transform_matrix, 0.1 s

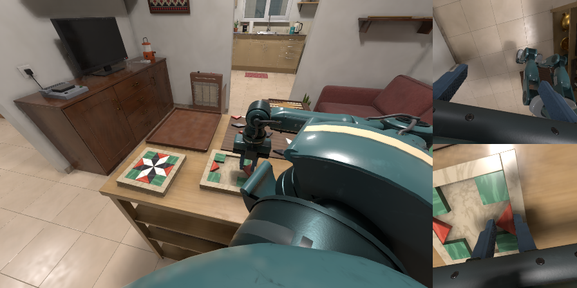R 239 -422 49, 1 1 -100, -89 -45 -2, 28. L 262 402 379, 0 0 -100, 0 -100 0, 110. Base. Head -50 40. Camera 84 -65 469, 49 -59 -64, -77 -64 0
right matrix: 0.450 -0.893 0.014 0.239 -0.893 -0.450 0.013 -0.422 -0.006 -0.018 -1.000 0.049; gripper: 0.028
left matrix: 1.000 0.000 0.000 0.262 0.000 -1.000 -0.001 0.402 0.000 0.001 -1.000 0.379; gripper: 0.110
base: 0.000 0.000 0.000
head: -0.874 0.700

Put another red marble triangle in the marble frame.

right matrix: 0.458 -0.889 0.007 0.239 -0.889 -0.458 0.008 -0.421 -0.004 -0.010 -1.000 0.048; gripper: 0.020
